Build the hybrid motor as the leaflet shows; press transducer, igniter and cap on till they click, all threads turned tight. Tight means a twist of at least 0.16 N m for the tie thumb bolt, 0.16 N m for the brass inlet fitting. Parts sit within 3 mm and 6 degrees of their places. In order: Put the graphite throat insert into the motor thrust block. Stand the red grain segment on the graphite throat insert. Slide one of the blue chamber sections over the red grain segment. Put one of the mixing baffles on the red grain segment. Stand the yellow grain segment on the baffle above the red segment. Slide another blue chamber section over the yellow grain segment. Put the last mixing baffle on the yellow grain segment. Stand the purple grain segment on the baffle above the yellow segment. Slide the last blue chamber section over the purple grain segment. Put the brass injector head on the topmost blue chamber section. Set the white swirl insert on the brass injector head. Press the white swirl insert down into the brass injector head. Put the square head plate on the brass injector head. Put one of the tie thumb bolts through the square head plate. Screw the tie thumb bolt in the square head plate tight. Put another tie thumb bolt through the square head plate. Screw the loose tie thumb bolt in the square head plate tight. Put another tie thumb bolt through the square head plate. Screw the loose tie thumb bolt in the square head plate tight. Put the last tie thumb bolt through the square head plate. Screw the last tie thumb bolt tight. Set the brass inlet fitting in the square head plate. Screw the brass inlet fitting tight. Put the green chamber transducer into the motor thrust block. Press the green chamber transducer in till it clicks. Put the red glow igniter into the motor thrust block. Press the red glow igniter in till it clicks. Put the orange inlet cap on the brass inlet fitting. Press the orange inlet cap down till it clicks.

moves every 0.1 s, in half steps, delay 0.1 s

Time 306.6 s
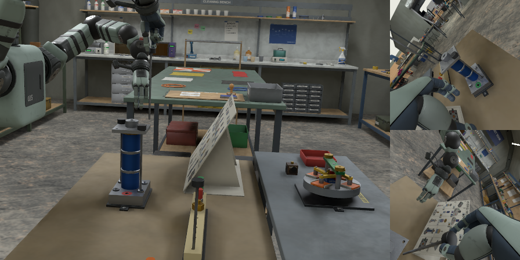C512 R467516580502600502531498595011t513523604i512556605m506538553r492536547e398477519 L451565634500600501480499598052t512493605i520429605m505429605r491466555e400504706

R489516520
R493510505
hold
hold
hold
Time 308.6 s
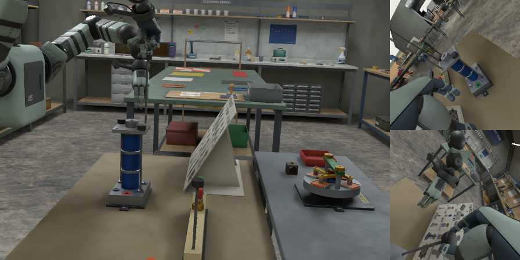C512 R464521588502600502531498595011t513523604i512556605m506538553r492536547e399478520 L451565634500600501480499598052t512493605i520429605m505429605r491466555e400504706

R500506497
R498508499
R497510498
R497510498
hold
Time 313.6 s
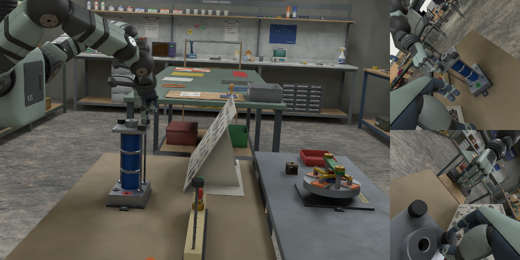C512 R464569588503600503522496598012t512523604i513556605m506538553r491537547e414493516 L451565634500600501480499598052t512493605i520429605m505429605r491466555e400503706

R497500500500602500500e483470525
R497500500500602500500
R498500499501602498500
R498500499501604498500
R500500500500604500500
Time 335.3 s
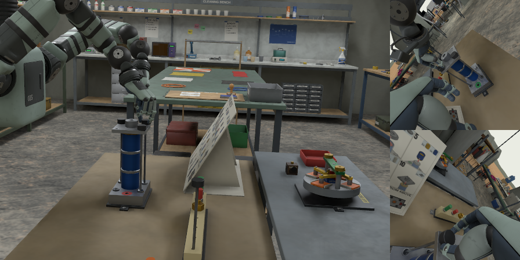C512 R463568587500600501578500437011t512524604i512556605m505538553r492536547e410484561 L451565634500600501480499598052t512493605i520429605m505429605r491466555e400503706

hold
Rt503513496i502486496
R497500500500496500500t501505499i501495499
R497500500500486500500t500499500i500501500
R498500499500452500500
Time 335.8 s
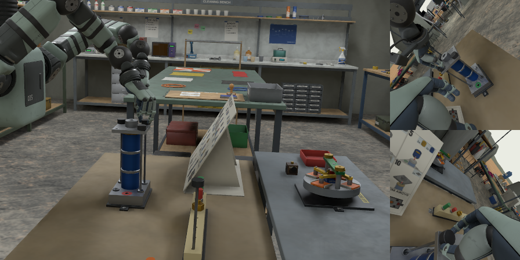C512 R463569587500600501577500436011t512523604i512556605m505538553r492536547e410484562 L451565634500600501480499598052t512493605i520429605m505429605r491466555e400503706

R498500499500416500500t500499500e501480414
R498498496500398500500t500499500i500499500
R497498495500394500500t500497500i500502500
R497500498500394500500t500496500i501503500
R497500498500394500500t500497500e510534378
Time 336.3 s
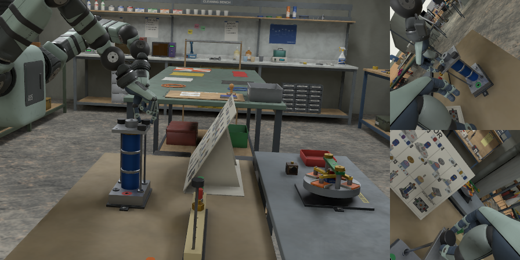C512 R463569588500600501600500492014t512521604i512559606m505538553r492536547e409481540 L451565634500600501480499598052t512493605i520429605m505429605r491466555e400503706

R498498499500392500500t500498500i500501500m500500501r500500501
R498498499500392500500m500499505r500499504
R498500499498392499500
R498500499501392498500r500499503
R498498499501392498500m500500502r500499502
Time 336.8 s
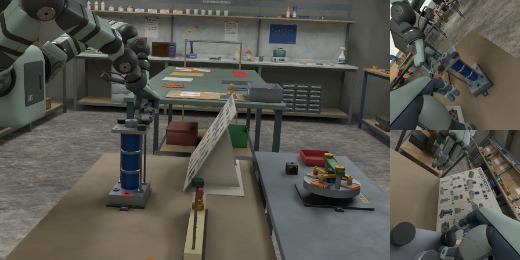C512 R463569587500600500563500578018t512519604i512561606m505537555r492535549e412490516 L451565634500600501480499598052t512493605i520429605m505429605r491466555e400504706

R498498499500392500500m500500503r500499503
R497500500498392499500m500500504r500499503
R497500500500392500500m500500502r500500503
R496498499500394500500m500500502
R496498499500394500500
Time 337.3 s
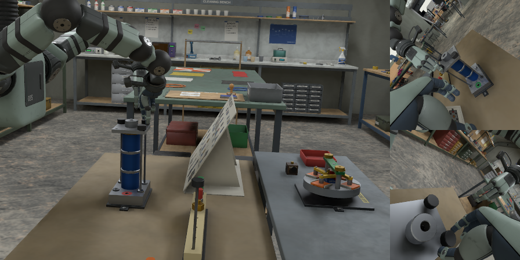C512 R464569587501600501461500592018t512518604i512561606m505536561r492534554e420496526 L451565634500600501480499598052t512493605i520429605m505429605r491466555e400503706

R496500499497392500500r500500501
R494500498497394500500
R494498498500394500500
R495498496500394500500e502526588
R495498496498394499500
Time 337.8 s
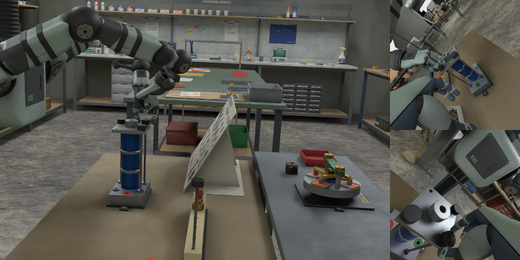C512 R464569588501600501402500519018t512518604i512561606m506536562r492534555e426502550 L451565634500600501480499598052t512493605i520429605m505429605r491466555e400503706

R496498499497402500500
R497498498499436502500
hold
hold
hold
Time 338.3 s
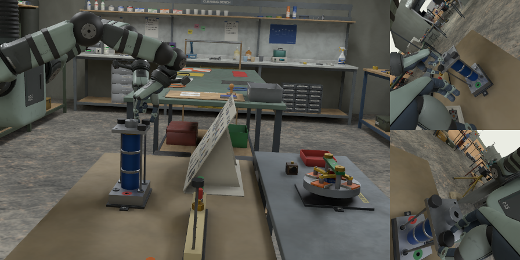C512 R463568588500600501412500453018t512518604i512561606m505536562r492534555e424504565 L451565635500600501480499598052t512493605i520429605m505429605r491466555e400503706

hold
hold
R497500500501504498500t500503500i500496500
R497500500501506498500t500505500i500494500
R498500499500508500500i500494500
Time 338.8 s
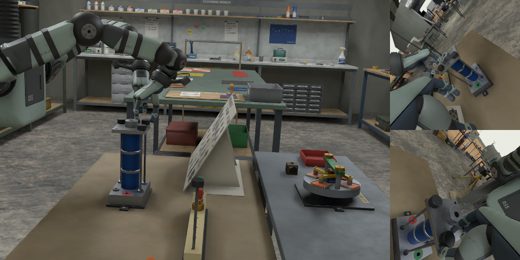C512 R464569588500600501411500454018t512518604i512560606m506536562r492534555e424504565 L451565634500600501480499598052t512493605i520429605m505429605r491466555e400503706

R497498498500508500500t500504500i500495500
R497498498500506500500i501495499
R497500498500514500500t501510497i502488496m500500499r500500498
R497500498500548500500t502518494i503481493m500500497
R500500497501584498500t502519494i503480493r500500497
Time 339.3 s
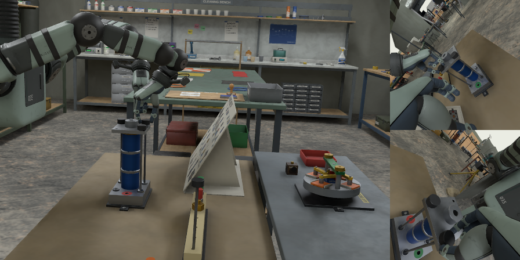C512 R463569588500600501408500462012t512522605i513556606m506536562r492534555e425504563 L451565634500600501480499598052t512493605i520429605m505429605r491466555e400503706

R498498496501602498500t503520494m500500497
R498498496500604500500m500500497r500500498
R498498496502604501500r500500498
R498498496503606500500t505519494m500500497r500500498
R497498498501606498500
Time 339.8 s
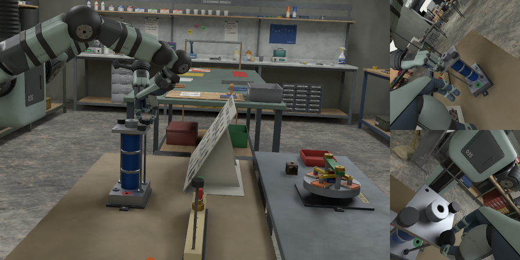C512 R464569588500600501411500546010t511523604i513555605m506536557r492534552e426500544 L451565634500600501480499598052t512493605i520429605m505429605r491466555e400503706

R495498496500606500500m500500497r500500498
R495498496500606500500e470486410
R495498496500606500500
R495498496501604498500m500501499r500501498
R494498498501606498500
